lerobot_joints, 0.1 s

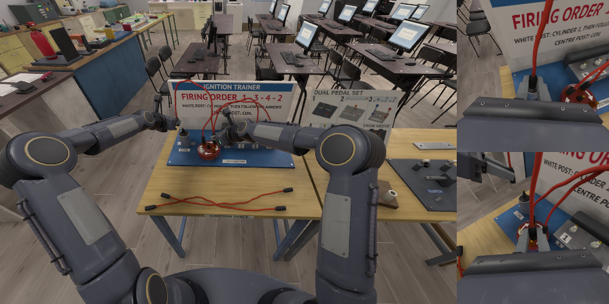R joints -17 50 10 77 15 14 127, 645 115 969, 51 63 -58, 80 -60 5, 16. L joints 28 37 25 77 -10 15 143, 715 310 991, 81 -20 -55, -29 -95 -8, 16. Torso joints 453. Base. Head 5 45. Camera 55 8 1470, 70 6 -71, 8 -100 0
{"right_j1.pos": -16.8, "right_j2.pos": 50.2, "right_j3.pos": 9.9, "right_j4.pos": 77.2, "right_j5.pos": 14.7, "right_j6.pos": 14.4, "right_j7.pos": 126.9, "right_grip.pos": 15, "left_j1.pos": 28.1, "left_j2.pos": 37.2, "left_j3.pos": 25.1, "left_j4.pos": 77.2, "left_j5.pos": -9.8, "left_j6.pos": 15.2, "left_j7.pos": 143.1, "left_grip.pos": 15, "t1.pos": 453.3, "forward.pos": 0.0, "left.pos": 0.0, "turn_left.pos": 0.0, "pan.pos": 4.8, "tilt.pos": 44.9}

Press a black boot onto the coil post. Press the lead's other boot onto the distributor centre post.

{"right_j1.pos": -16.1, "right_j2.pos": 55.5, "right_j3.pos": 13.5, "right_j4.pos": 73.5, "right_j5.pos": 16.9, "right_j6.pos": 8.9, "right_j7.pos": 126.1, "right_grip.pos": 0, "left_j1.pos": 26.0, "left_j2.pos": 40.2, "left_j3.pos": 23.2, "left_j4.pos": 75.4, "left_j5.pos": -7.4, "left_j6.pos": 9.9, "left_j7.pos": 146.8, "left_grip.pos": 0, "t1.pos": 453.4, "forward.pos": -0.1, "left.pos": -0.2, "turn_left.pos": 0.0, "pan.pos": 4.8, "tilt.pos": 44.9}
